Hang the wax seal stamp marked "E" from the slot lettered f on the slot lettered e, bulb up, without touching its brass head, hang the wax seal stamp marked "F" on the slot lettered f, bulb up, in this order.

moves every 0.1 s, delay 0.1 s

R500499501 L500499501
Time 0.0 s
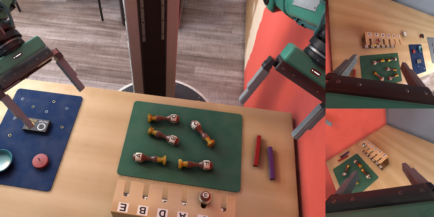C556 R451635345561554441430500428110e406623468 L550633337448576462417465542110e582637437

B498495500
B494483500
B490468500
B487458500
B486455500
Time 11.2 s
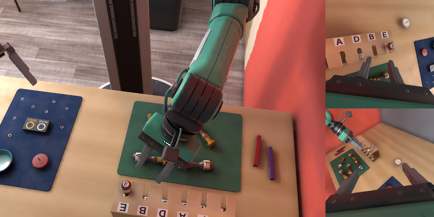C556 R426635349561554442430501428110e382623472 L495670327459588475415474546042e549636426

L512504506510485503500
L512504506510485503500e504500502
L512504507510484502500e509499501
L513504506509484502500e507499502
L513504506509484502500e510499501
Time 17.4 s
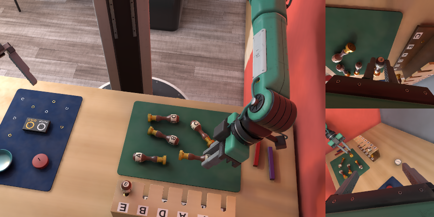C556 R426635349561554442430501428110e382623472 L527686341449585491477476406023e570633436

L499494496484510497500
L499494497485510496500
L499493496485510496500
L499493496485510496500
L500494496485510496500
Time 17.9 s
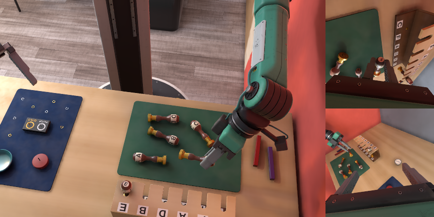C556 R426635349561554442430501428110e382623472 L527682338451584476457453423023e573632441

L499495497485510495500
L499494496485510494500
L500494496485510494500
L500494496485509494500
L499495496485509493500
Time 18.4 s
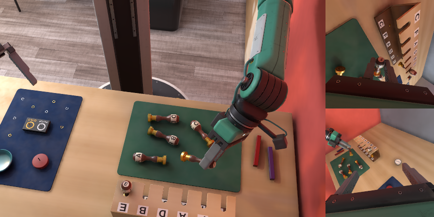C556 R426635349561554442430501428110e382623472 L526680335453580462439440448023e577631444

L499495497486509493500
L500495496486509492500
L499495496486509491500
L499495496486509491500
L500495496486508491500
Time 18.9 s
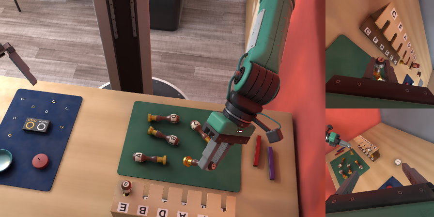C556 R426635349561554442430501428110e382623472 L526677333457575449423440477023e580629447

L500495496486508491500
L500495496486508490500
L499496496486508489500
L499496496487507489500
L500496496487507489500
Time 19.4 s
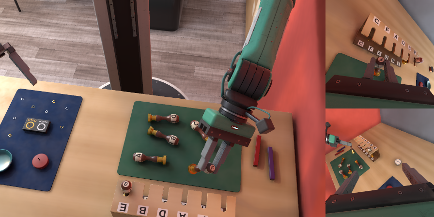C556 R426635349561554442430501428110e382623472 L526675330462566435411455506023e583628449

L500496497487507488500
L500496496487507488500
L499496496487506488500e492504505
L499496496488506487500e482508509
L499496495488505487500e476510511
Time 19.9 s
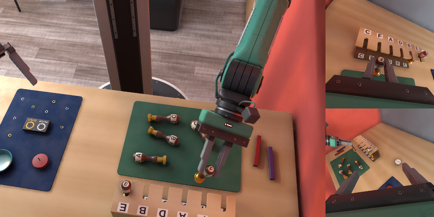C556 R426635349561554442430501428110e382623472 L525674327467558426406478525023e582628451

L498496493489505488500e476509507
L498497490491504490500e478509502
L499498487494502494500e480508495
L498499486e483506492
L499498491499500499500
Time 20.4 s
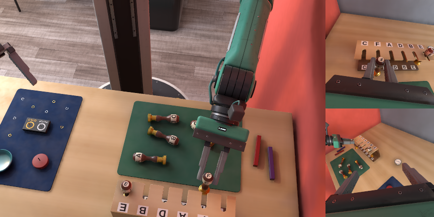C556 R426635349561554442430501428110e382624472 L525673322471551419406499533023e570633453

L499499498500500499500
hold
hold
L499498498
L498498495e492503496
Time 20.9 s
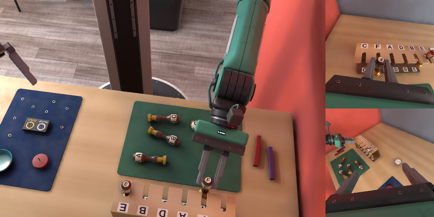C556 R426635349561554441430501428110e382623472 L524673320471551419406500533023e567634452

L497498492e488504494
L498499490e488504492
L498499488e487504490
L498500488e485504489
L499502491e489502492
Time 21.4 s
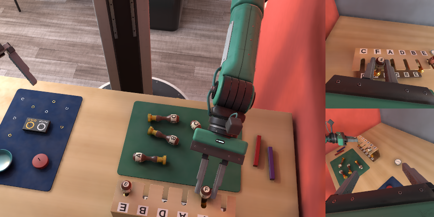C556 R426635349561554442430501428110e382624472 L523672314471551419406500533023e562636448

L499503496
hold
hold
hold
L500500501500500500519
hold
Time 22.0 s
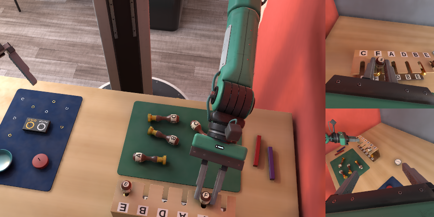C556 R426635349561554442430501428110e382623472 L523674312471551419406500533023e559636446

hold
hold
L501497504
L503493508
L505486514
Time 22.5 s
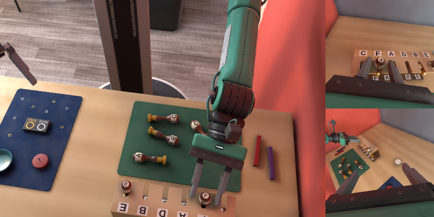C556 R426635349561554442430501428110e382623472 L523673313471552419406500533042e559636446

L506479519
L507473524
L508469525
L508472522
L505480515
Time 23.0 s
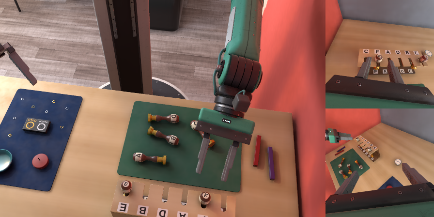C556 R426635349561554442430501428110e382623472 L527660324472552419406500533042e563635459

L502489508
L501495503
hold
hold
hold
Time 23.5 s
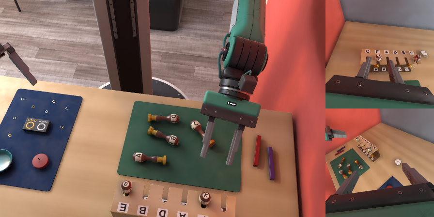C556 R426635349561554442430501428110e382623472 L528656327472552419406500533042e564634461

hold
hold
hold
hold
hold
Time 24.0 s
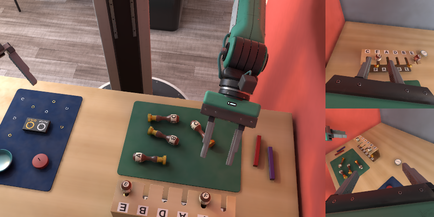C556 R426635349561554442430501428110e382623472 L528656327472552419406500533042e564634461

hold
hold
hold
hold
hold
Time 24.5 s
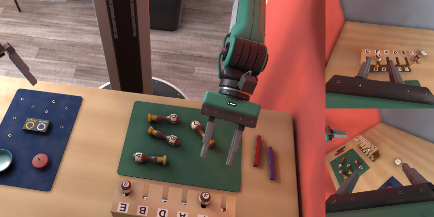C556 R426635349561554442430501428110e382623472 L528656327472552419406500533042e564634461

done
